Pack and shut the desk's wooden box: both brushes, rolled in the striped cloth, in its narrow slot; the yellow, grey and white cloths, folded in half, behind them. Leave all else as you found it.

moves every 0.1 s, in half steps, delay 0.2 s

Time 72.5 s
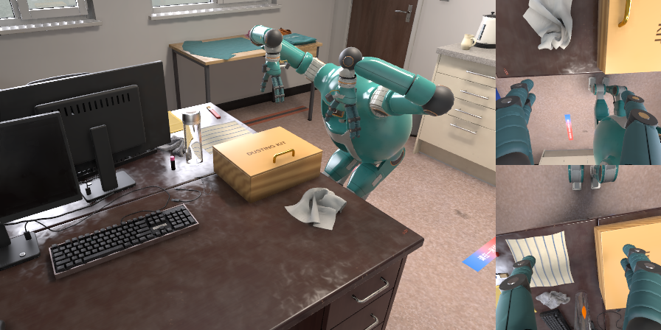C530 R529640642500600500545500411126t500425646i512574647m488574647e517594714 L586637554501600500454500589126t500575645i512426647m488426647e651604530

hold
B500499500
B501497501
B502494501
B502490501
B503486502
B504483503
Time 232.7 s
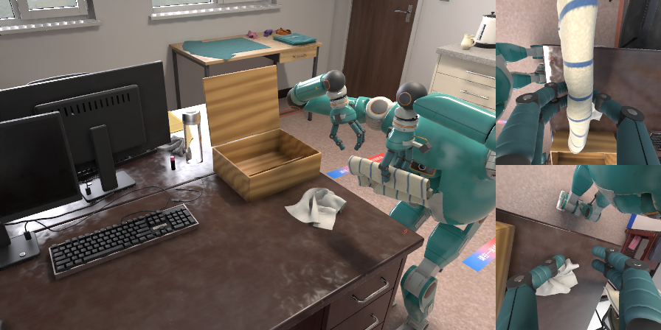C530 R593652546530594483576466445040t500471645i512528646m488528647e555636618 L606640477500600499416500445023t500522645i512481647m488484647e658594426

R511494485508506506500e497458476
R508496488508508508500e498460482
R508496488508510508500e500458482
R506494490508510508500e503456485
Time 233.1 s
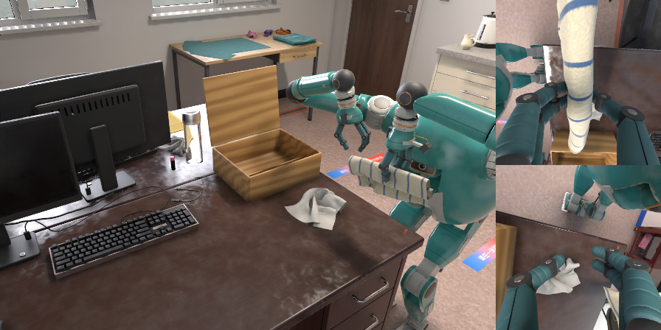C530 R596651543524596488575474439040t500471645i512528646m488528647e553627612 L606640477500600499416500445023t500522645i512481647m488484647e658594426

R505494493508508508500e505456485
R503496493508510508500e505460487
R503496493506510509500e507462486
R501494496506510509500e508462492
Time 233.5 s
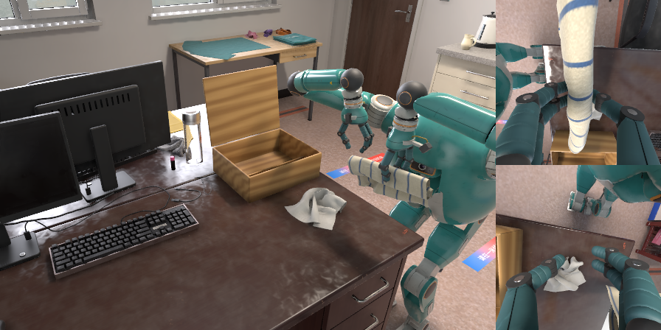C530 R597650541517598493572483433040t500471645i512528646m488528647e553617608 L606640477500600499416500445023t500522645i512481647m488484647e658594426

R502494498506510507500e509466494
R500496498504510507500e509470496
R500496498504510507500e512468497
R498496500504510507500e512470497
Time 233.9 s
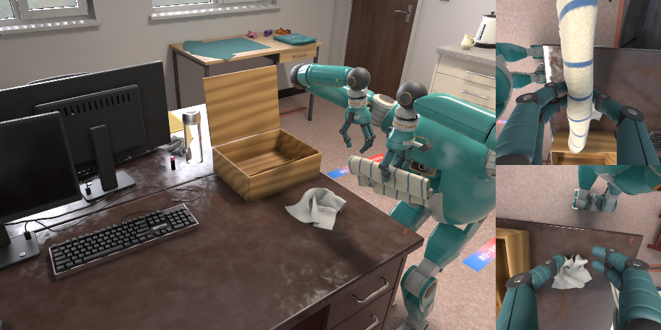C530 R597649540511599496567490426040t500471645i512528646m488528647e555609606 L606640477500600499416500445023t500522645i512481647m488484647e658594426

R498496500504510507500e510474500
R498496500503510505500e510476500
R498496500503508505500
R498496500501506506500e508482500
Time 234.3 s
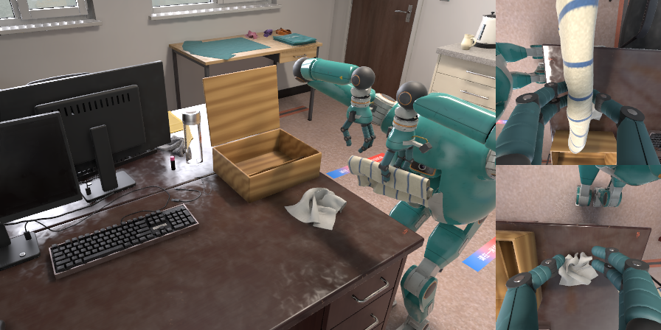C530 R596648540505600498562496421040t500471645i512528646m488528647e557603605 L606640477500600499416500445023t500522645i512481647m488484647e658594426

R498498500501506504500
R498498500501506504500e509484502
R498498500501504504500e507486503
R500498502500504502500e506490501
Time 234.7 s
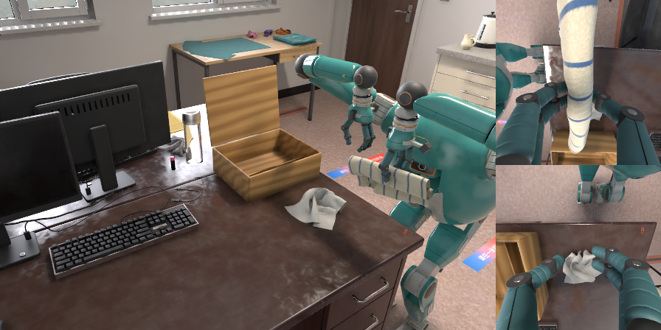C530 R596648540502600500557499418040t500471645i512528646m488528647e559599605 L606640477500600499416500445023t500522645i512481647m488484647e658594426

Re503496503
R500500500
hold
hold
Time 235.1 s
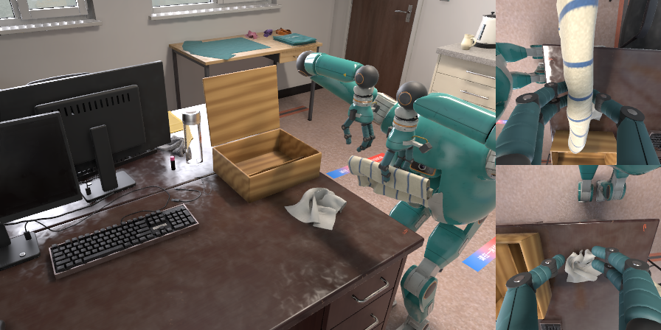C530 R596647541500600500555500417040t500471645i512528646m488528647e560597605 L606640477500600499416500445023t500522645i512481647m488484647e658594426

R498500500t500499500i500501500m500501500
R496504499
R491508496t500496500i500504500m500504500
R484512493
R477516491t500496500i500504500m500504500
R473520488t500495500i500505500m500505500
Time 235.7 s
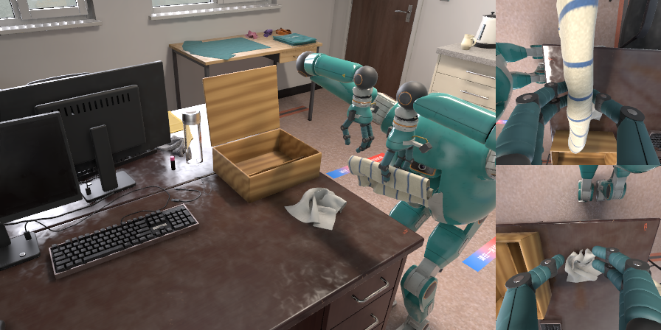C530 R595648540500600500556500417042t500470645i512529646m488529647e560597605 L606640477500600499416500445023t500522645i512481647m488484647e658594426

R468522487500500502500
R466524487t500494500i500507500m500507500
R468524485i500504500m500504500
R468524485t500493500i500507500m500507500
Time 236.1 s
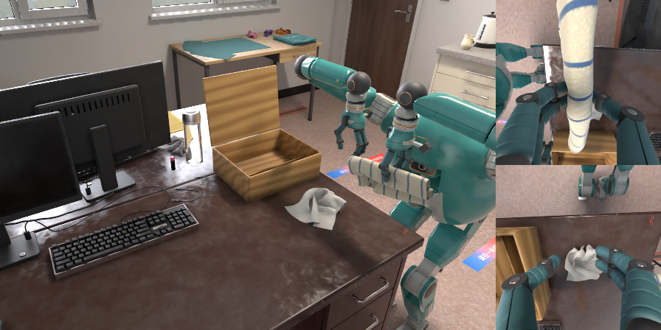C530 R589652538500600500555500417053t500465645i512534646m488534647e558600605 L606640477500600499416500445023t500522645i512481647m488484647e658594426

R466524487t500496500i500504500m500504500
R466524487t500492500i500508500m500508500
R468524487t500497500i500504500m500504500e497506497
R468524485t500492500i500508500m500508500
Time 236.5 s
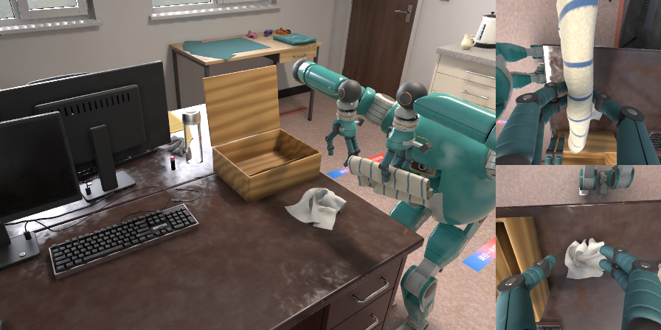C530 R581658534500600500556500417065t500458645i512540646m488540647e556604604 L606640477500600499416500445023t500522645i512481647m488484647e658594426

R468522485t500497500i500504500m500504500
R471520488t500492500i500508500m500508500
R475518491t500497500i500503500m500503500
R484512493t500494500i500505500m500505500
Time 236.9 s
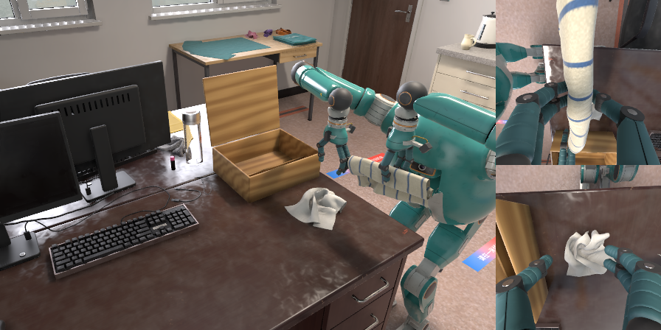C530 R574663531500600500556500417079t500451645i512548647m488548647e555606603 L606640477500600499416500445023t500522645i512481647m488484647e658594426

R488508494
Ri500503500
hold
R500500500
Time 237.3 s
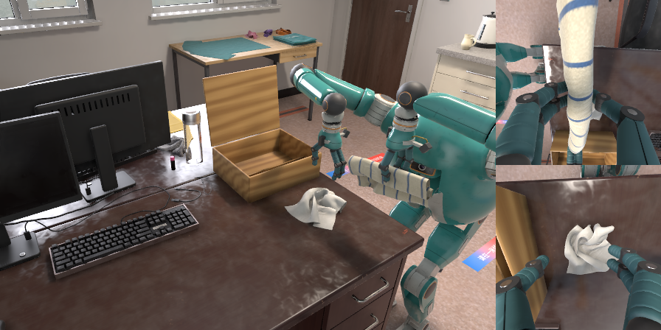C530 R570666530500600500556500417090t500446645i512553647m488553647e554608602 L606640477500600499416500445023t500522645i512481647m488484647e658594426

hold
Rt500501500i500499500m500499500
R500502498
R499502494t500504500i500497500m500497500
R497506488t500509500i500495500m500496500
R497508486t500503500i500497500m500498500
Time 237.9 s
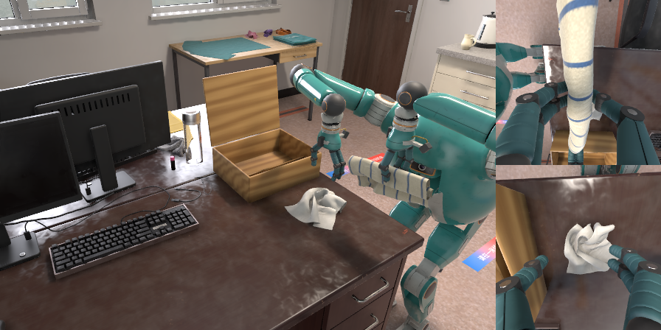C530 R570666529500600500556500417091t500445645i512553647m488553647e554608602 L606640477500600499416500445023t500522645i512481647m488484647e658594426

R495512485t500502500i500495500m500496500
R494516483t500501500i500495500m500496500
R496520482i500495500m500496500
R496522484t500506500i500495500m500495500
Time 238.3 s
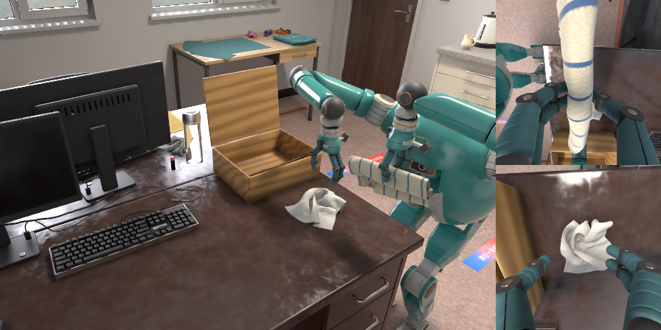C530 R569668526500600500555500417081t500450645i512548647m488549647e553609599 L606640477500600499416500445023t500522645i512481647m488484647e658594426

R497524486t500508500i500495500m500495500
R497526486t500506500i500495500m500492500
R497528488t500504500i500495500m500495500
R497530488t500504500i500495500m500492500
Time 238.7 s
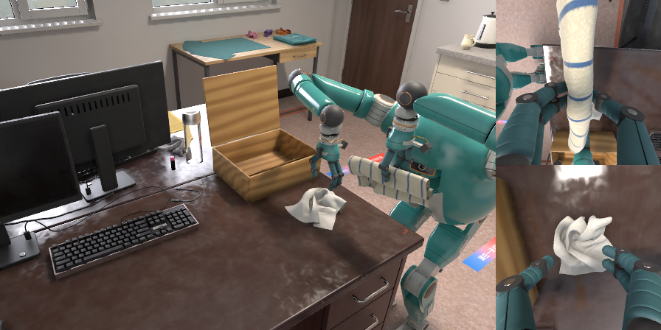C530 R568673523500600500555500417069t500457645i512542647m488544647e552611595 L606640477500600499416500445023t500522645i512481647m488484647e658594426

R498530490t500505500i500495500m500495500
R500532492t500508500i500492500m500492500e497504488
R500534492t500505500i500495500m500495500e497508486
R500534492t500508500i500495500m500495500
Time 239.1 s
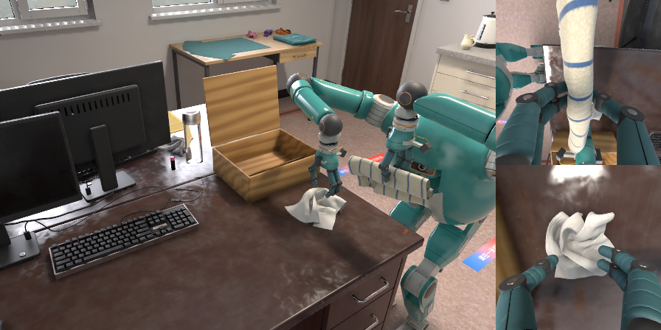C530 R567680520500600500555500417057t500462645i512537647m488536647e551614592 L606640477500600499416500445023t500522645i512481647m488484647e658594426

R501536494t500505500i500495500m500495500
R501534496t500505500i500495500m500494500
R500526498t500505500i500495500m500494500
R500518500t500502500i500498500m500499500
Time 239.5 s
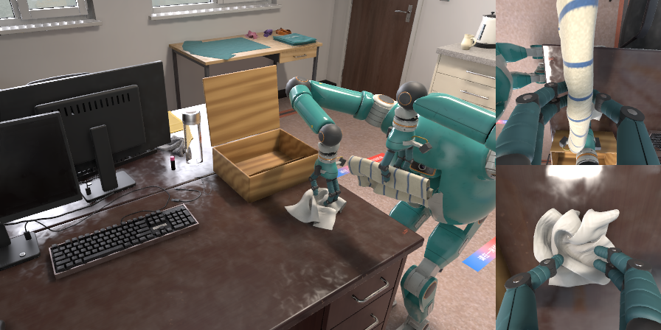C530 R568688519500600500555500417043t500470645i512530647m488530647e550617589 L606640477500600499416500445023t500522645i512481647m488484647e658594426

Rt500508498i500493498m500494498
Rt500502500i500497500m500498500
R500500500t500507499i500494499m500494499
Rt500498501i500500501m500501501
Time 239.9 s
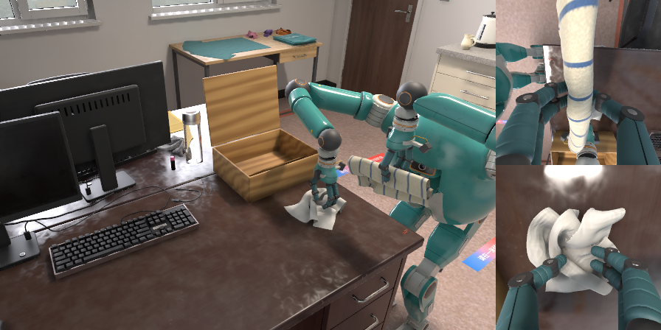C530 R568691518500600500555500417032t500476645i512525646m488524646e549619589 L606640477500600499416500445023t500522645i512481647m488484647e658594426

hold
hold
Ri500501500m500501500
R500502500
R500504500
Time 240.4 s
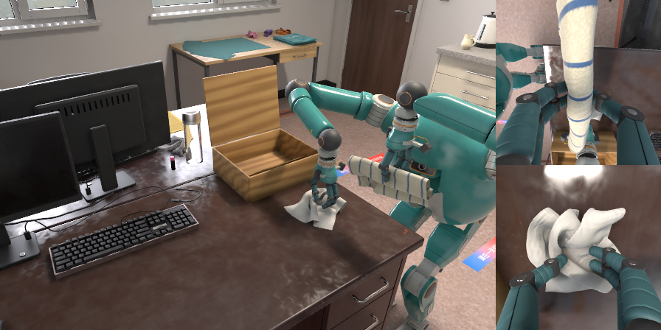C530 R568691518500600500555500417032t500475645i512524647m488524647e549619589 L606640477500600499416500445023t500522645i512481647m488484647e658594426

R500508500
R500508500
R500508500
R500508500
